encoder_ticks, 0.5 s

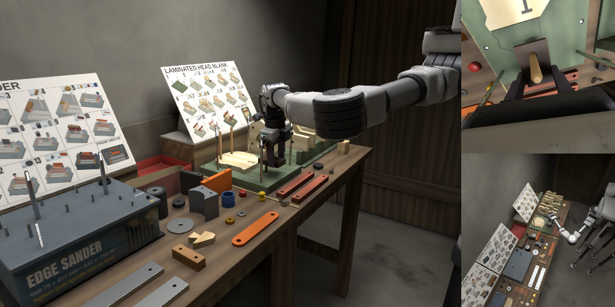R joints -76 82 95 116 95 85 -43, 657 103 882, 0 -12 -99, 5 -99 12, 52. Torso joints 687. Base. Camera 110 920 1248, 64 -69 -33, -74 -67 -2
1184,2980,3127,3371,3123,3012,1556,52,687,0,0,2048

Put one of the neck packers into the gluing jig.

1186,2955,3173,3355,3165,2981,1563,64,687,0,0,2048
